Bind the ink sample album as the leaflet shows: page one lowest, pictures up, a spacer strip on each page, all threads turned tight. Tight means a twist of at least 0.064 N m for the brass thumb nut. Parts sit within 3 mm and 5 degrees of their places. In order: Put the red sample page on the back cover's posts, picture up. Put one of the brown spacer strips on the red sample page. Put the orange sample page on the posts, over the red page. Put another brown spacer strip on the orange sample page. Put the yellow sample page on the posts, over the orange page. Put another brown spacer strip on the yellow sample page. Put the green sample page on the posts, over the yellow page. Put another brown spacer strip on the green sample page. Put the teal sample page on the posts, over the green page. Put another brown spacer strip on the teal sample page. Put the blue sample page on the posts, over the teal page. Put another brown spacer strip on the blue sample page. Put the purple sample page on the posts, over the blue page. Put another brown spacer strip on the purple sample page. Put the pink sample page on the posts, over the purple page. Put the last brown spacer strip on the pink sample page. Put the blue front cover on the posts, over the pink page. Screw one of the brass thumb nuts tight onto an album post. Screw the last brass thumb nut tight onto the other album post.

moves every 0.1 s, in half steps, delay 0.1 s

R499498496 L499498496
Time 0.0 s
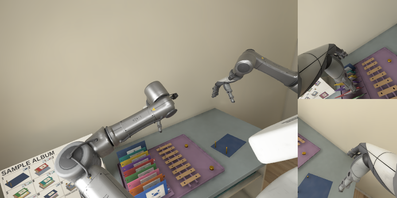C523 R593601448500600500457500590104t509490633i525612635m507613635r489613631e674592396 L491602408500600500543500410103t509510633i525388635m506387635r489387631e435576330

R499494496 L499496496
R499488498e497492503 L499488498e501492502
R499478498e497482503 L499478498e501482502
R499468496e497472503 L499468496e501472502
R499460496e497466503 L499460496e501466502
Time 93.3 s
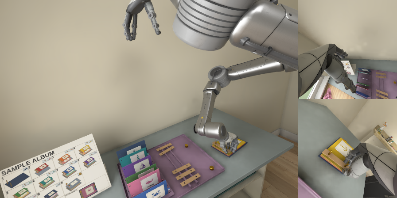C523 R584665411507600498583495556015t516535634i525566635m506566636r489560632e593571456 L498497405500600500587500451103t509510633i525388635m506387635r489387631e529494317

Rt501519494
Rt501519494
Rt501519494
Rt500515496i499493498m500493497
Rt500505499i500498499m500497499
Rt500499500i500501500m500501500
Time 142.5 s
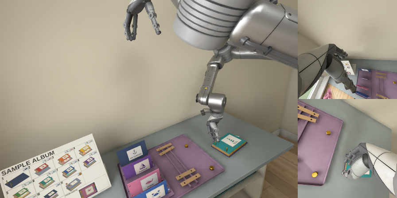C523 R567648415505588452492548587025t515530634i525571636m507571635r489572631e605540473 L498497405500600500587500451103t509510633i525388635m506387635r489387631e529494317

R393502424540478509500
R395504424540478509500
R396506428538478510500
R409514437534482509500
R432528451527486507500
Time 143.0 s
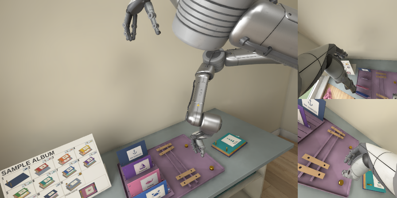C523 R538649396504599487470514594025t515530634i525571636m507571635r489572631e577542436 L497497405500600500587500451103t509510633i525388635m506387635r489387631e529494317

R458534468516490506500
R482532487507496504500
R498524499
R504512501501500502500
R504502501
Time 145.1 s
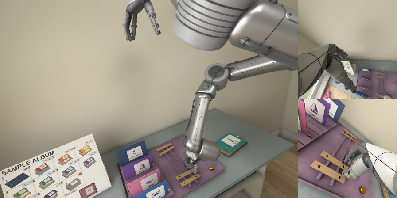C523 R528667390500600500463500593025t515530634i525571636m507571635r489572631e573558418 L497497405500600500587500451103t509510633i525388635m506387635r489387631e529494317

R502504499
hold
hold
hold
hold
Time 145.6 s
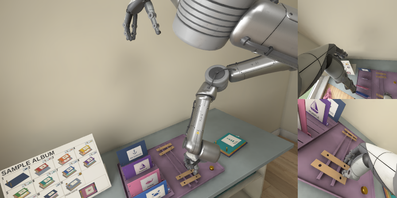C523 R528669390500600500463500593025t515530634i525571636m507571635r489572631e573559417 L498497405500600500587500451103t509510633i525388635m506387635r489387631e529494317

hold
Ri500501500
Rt500502500i500497500m500498500r500498500
Rt501504500i500495500m500495500r500495500
hold
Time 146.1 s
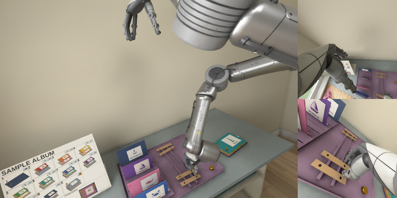C523 R528669390500600500463500593025t515530634i525571635m507571635r489572631e573559417 L498497405500600500587500451103t509510633i525388635m506387635r489387631e529494317

R504500499t501504500i500493499m500495500r500495500
Rt500501500i500493499m500498500r500495500
Rt500499500i500496500m499500500r500495500
Rt500506499i499496499m499498499r500496500
Rt501515496i499493497m500496498
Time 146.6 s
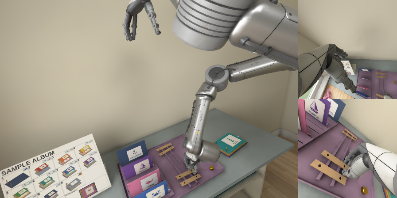C523 R528668390500600500463500593018t515532634i525566636m507567636r489563631e573559417 L497497405500600500587500451103t509510633i525388635m506387635r489387631e529494317

Rt502521493i498489495m500494497
Rt502519494
Rt501518494i499488496m500492497r500499500
R502496501t501518494
R502490501t501518494
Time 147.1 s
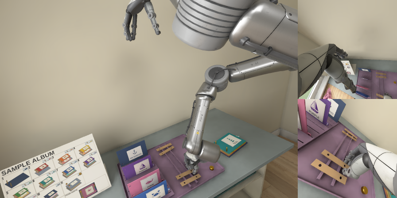C523 R528669390500600500463500593015t516535634i525566635m507567635r489561631e573559417 L497497405500600500587500451103t509510633i525388635m506387635r489387631e529494317

R502478501t501518494
R504464501t501518494
R509444502500504500500t501518494
R521432507500514500500t502518494
R542442515500528500500t502519494
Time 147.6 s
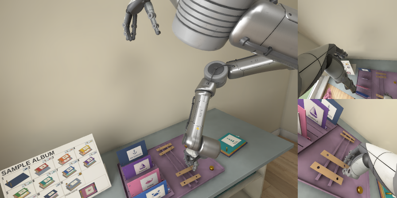C523 R528661390500600500464500593015t516535634i526566635m507566635r489560631e572553419 L497497405500600500587500451103t509510633i525388635m506387635r489387631e529494317

R560460522500542500500t502519494
R574476527499554498500t502519494
R584486530499560498500t502519494
R586490532501562498500t502519494
R588492531501562498500t502519494
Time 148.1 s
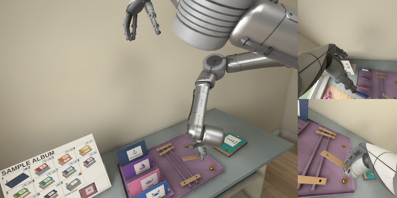C523 R544651396499600499503501600015t516535634i526566635m507566635r489560631e574548428 L497497405500600500587500451103t509510633i525388635m506387635r489387631e529494317

R587492529499562498500t502519494
R586490532499562498500t502519494
R586490532501562498500t502519494
R586492532501562498500t502519494
R585494530499560498500t502519494
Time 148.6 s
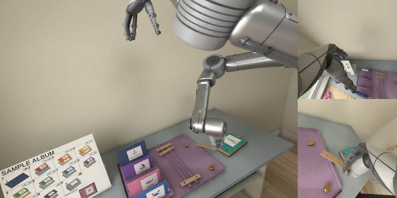C523 R566649404499600500556501583015t516535634i526566635m507566635r489560631e581551443 L497497405500600500587500451103t509510633i525388635m506387635r489387631e529494317

R578498526499556498500t502519494
R560508520499542496500t502519494
R541518513499528496500t502519494
R521520507499514498500t502519494
R507516502t502519494i498489497
